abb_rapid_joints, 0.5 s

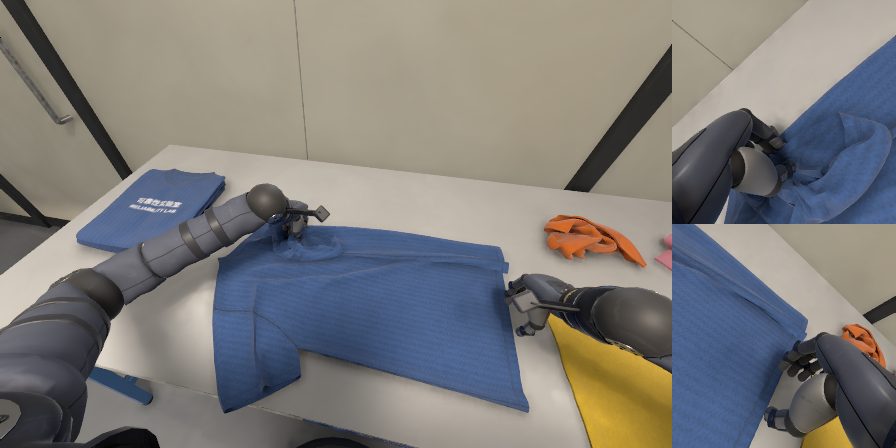R joints 62 76 -77 135 -139 67 -113, 441 -270 869, 0 0 -100, 100 1 0, 47, tips 15 16 124, 21 78 125, 4 78 125, -12 79 121, -28 81 110. L joints 46 43 -52 104 34 -76 49, 584 210 832, 0 0 -100, -100 -1 0, 0, tips 16 -43 122, 19 -58 125, 5 -57 125, -12 -52 122, -28 -53 109. Torso joints 643. Base. Head 12 45. Camera 130 17 1357, 69 15 -71, 21 -98 0
T_ROB_R: MoveAbsJ [61.6,75.6,-76.9,134.6,-138.9,67.2,-113.0], vmax, fine, tool0;
T_ROB_R: g_MoveTo 47.3;
T_ROB_R: Set_thumb [14.5,15.9,124.3];
T_ROB_R: Set_index [21.2,78.2,125.5];
T_ROB_R: Set_middle [3.9,78.2,125.3];
T_ROB_R: Set_ring [-12.4,78.7,121.5];
T_ROB_R: Set_little [-27.9,80.8,109.5];
T_ROB_L: MoveAbsJ [46.2,43.1,-52.1,104.1,33.8,-76.2,49.1], vmax, fine, tool0;
T_ROB_L: g_MoveTo 0.0;
T_ROB_L: Set_thumb [16.1,-42.7,122.2];
T_ROB_L: Set_index [19.4,-58.4,125.4];
T_ROB_L: Set_middle [4.8,-56.5,125.3];
T_ROB_L: Set_ring [-12.4,-52.0,121.9];
T_ROB_L: Set_little [-27.9,-53.4,109.1];
Set_torso [642.8];
Set_base [0.0,0.0,0.0];
Set_head [12.0,44.9];

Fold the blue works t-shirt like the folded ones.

T_ROB_R: g_MoveTo 47.4;
T_ROB_R: Set_thumb [14.7,15.7,124.3];
T_ROB_R: Set_index [21.2,78.4,125.5];
T_ROB_R: Set_middle [3.9,78.3,125.3];
T_ROB_R: Set_ring [-12.4,78.9,121.5];
T_ROB_R: Set_little [-27.8,81.0,109.5];
T_ROB_L: MoveAbsJ [46.8,45.4,-50.6,109.5,35.8,-80.1,50.2], vmax, fine, tool0;
T_ROB_L: g_MoveTo 0.2;
T_ROB_L: Set_thumb [19.2,-67.2,109.8];
T_ROB_L: Set_index [19.4,-40.6,118.3];
T_ROB_L: Set_middle [4.9,-47.4,121.1];
T_ROB_L: Set_ring [-12.4,-51.9,121.9];
T_ROB_L: Set_little [-27.8,-53.3,109.1];
Set_base [0.1,0.0,0.0];
